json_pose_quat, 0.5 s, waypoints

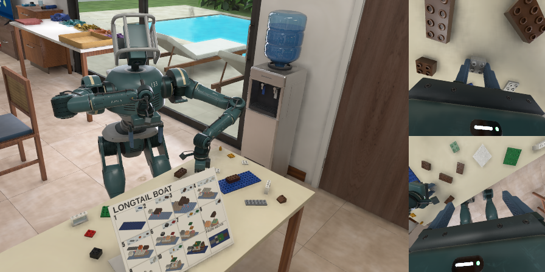R 409 -78 268, 0 0 -100, 0 -100 0, 110. L 413 178 18, -1 0 -100, -86 50 1, 30. Base. Camera 1630 -479 967, -78 43 -46, 45 89 6
{"right": {"position": [0.409, -0.078, 0.268], "rotation": [0.000, -1.000, 0.000, 0.000], "gripper": 0.110}, "left": {"position": [0.413, 0.178, 0.018], "rotation": [0.002, 0.498, -0.867, -0.003], "gripper": 0.030}, "base": [0.000, 0.000, 0.000]}

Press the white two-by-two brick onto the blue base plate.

{"left": {"position": [0.435, 0.199, 0.052], "rotation": [0.002, 0.573, -0.820, -0.002], "gripper": 0.012}}
